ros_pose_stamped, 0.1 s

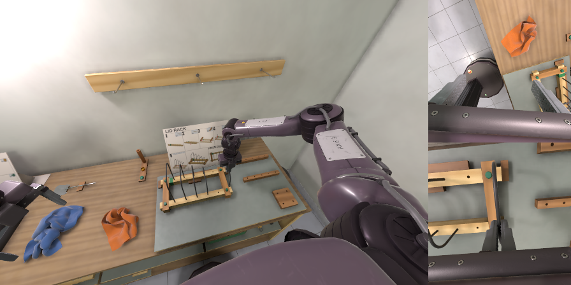R 513 -281 170, 0 -1 -100, -16 -99 1, 5. L 398 326 429, 0 0 -100, 84 -54 0, 110. Base. Camera 131 -32 823, 65 -28 -70, -39 -92 0
right_pose: {position: {x: 0.5128, y: -0.2811, z: 0.1696}, orientation: {x: 0.997, y: -0.083, z: 0.000, w: 0.003}}
right_gripper: {position: 0.0046}
left_pose: {position: {x: 0.3984, y: 0.3258, z: 0.4294}, orientation: {x: -0.878, y: -0.478, z: 0.001, w: 0.000}}
left_gripper: {position: 0.1100}
base: {forward: 0.0000, left: 0.0000, turn_left: 0.000}

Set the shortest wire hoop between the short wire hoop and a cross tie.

right_pose: {position: {x: 0.5112, y: -0.2314, z: 0.1681}, orientation: {x: 0.997, y: -0.082, z: -0.001, w: 0.001}}
right_gripper: {position: 0.0000}
left_pose: {position: {x: 0.3981, y: 0.3263, z: 0.4290}, orientation: {x: -0.878, y: -0.479, z: 0.001, w: 0.000}}
base: {forward: -0.0001, left: -0.0002, turn_left: 0.000}
